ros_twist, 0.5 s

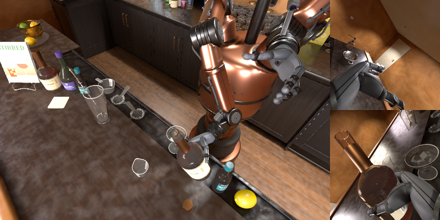R 556 153 113, 85 50 -12, 40 -79 -46, 81, tips 12 -5 104, 16 95 100, 2 92 105, -12 92 101. L 518 234 500, 95 -31 5, -31 -94 16, 81, tips 13 10 103, 18 -89 104, 3 -89 105, -11 -90 102. Camera 854 306 708, -48 -48 -73, -70 71 0

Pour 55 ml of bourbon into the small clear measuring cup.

right_twist: {linear: {x: 0.063, y: -0.003, z: -0.013}, angular: {x: 0.57, y: 0.25, z: 0.02}}
right_gripper: {position: 0.070}
right_thumb: {thumb_x: 0.000, thumb_y: 0.000, thumb_z: 0.000}
right_index: {index_x: 0.000, index_y: 0.000, index_z: 0.000}
right_middle: {middle_x: 0.000, middle_y: 0.000, middle_z: 0.000}
right_ring: {ring_x: 0.000, ring_y: 0.000, ring_z: 0.000}
left_twist: {linear: {x: 0.000, y: 0.000, z: 0.000}, angular: {x: 0.00, y: 0.00, z: 0.00}}
left_gripper: {position: 0.081}
left_thumb: {thumb_x: 0.000, thumb_y: 0.000, thumb_z: 0.000}
left_index: {index_x: 0.000, index_y: 0.000, index_z: 0.000}
left_middle: {middle_x: 0.000, middle_y: 0.000, middle_z: 0.000}
left_ring: {ring_x: 0.000, ring_y: 0.000, ring_z: 0.000}
